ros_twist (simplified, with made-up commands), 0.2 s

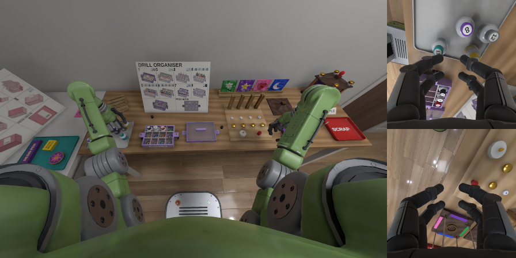R 408 -424 119, 0 0 -100, 88 48 0, 26, tips 18 -21 146, 18 21 147, -18 21 147, -18 -21 147. L 495 390 83, 3 -13 -99, 97 26 0, 29, tips 18 22 147, 18 -22 146, -18 -22 147, -18 22 146. Base. Camera 102 -1 682, 52 -1 -85, -2 -100 0

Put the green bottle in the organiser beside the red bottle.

right_twist: {linear: {x: 0.000, y: 0.002, z: 0.001}, angular: {x: 0.00, y: 0.00, z: 0.00}}
right_gripper: {position: 0.026}
right_thumb: {thumb_x: 0.000, thumb_y: 0.000, thumb_z: 0.000}
right_index: {index_x: 0.000, index_y: 0.000, index_z: 0.000}
right_middle: {middle_x: 0.000, middle_y: 0.000, middle_z: 0.000}
right_ring: {ring_x: 0.000, ring_y: 0.000, ring_z: 0.000}
left_twist: {linear: {x: -0.015, y: 0.256, z: -0.003}, angular: {x: 0.29, y: 0.08, z: 0.02}}
left_gripper: {position: 0.029}
left_thumb: {thumb_x: 0.000, thumb_y: 0.000, thumb_z: 0.000}
left_index: {index_x: 0.000, index_y: 0.000, index_z: 0.000}
left_middle: {middle_x: 0.000, middle_y: 0.000, middle_z: 0.000}
left_ring: {ring_x: 0.000, ring_y: 0.000, ring_z: 0.000}
cmd_vel: {linear: {x: 0.000, y: 0.000}, angular: {z: 0.00}}
